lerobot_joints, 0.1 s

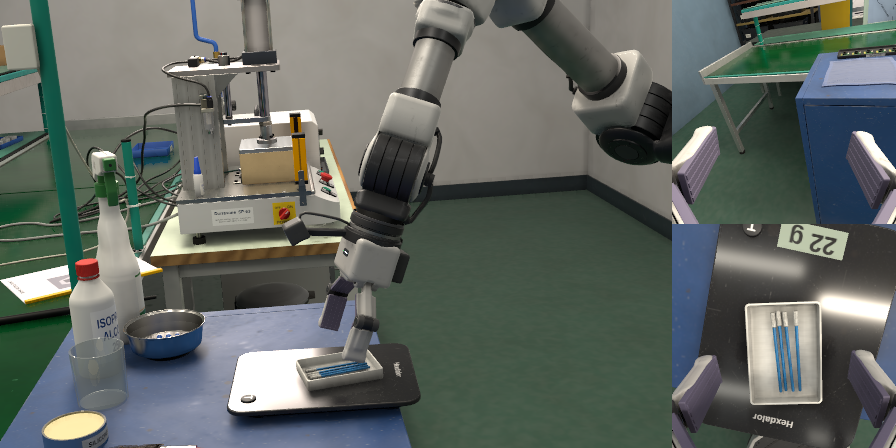R joints 136 14 99 131 24 65, 629 -377 57, 30 -19 -93, -55 -84 0, 96. L joints 139 27 121 134 -61 -17, 647 265 182, 90 -43 -9, -44 -87 -22, 96. Torso joints 597. Camera 1333 264 454, -72 -65 -25, -66 75 -6
{"right_j1.pos": 136.5, "right_j2.pos": 14.0, "right_j3.pos": 98.9, "right_j4.pos": 131.4, "right_j5.pos": 23.6, "right_j6.pos": 64.9, "right_grip.pos": 100, "left_j1.pos": 139.0, "left_j2.pos": 27.3, "left_j3.pos": 121.3, "left_j4.pos": 134.5, "left_j5.pos": -60.8, "left_j6.pos": -17.2, "left_grip.pos": 100, "t1.pos": 597.1}

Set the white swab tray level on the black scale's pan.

{"right_j1.pos": 143.7, "right_j2.pos": 13.1, "right_j3.pos": 101.0, "right_j4.pos": 137.7, "right_j5.pos": 28.3, "right_j6.pos": 59.1, "right_grip.pos": 100, "left_j1.pos": 139.0, "left_j2.pos": 27.3, "left_j3.pos": 121.3, "left_j4.pos": 134.5, "left_j5.pos": -60.7, "left_j6.pos": -17.3, "left_grip.pos": 100, "t1.pos": 597.1}
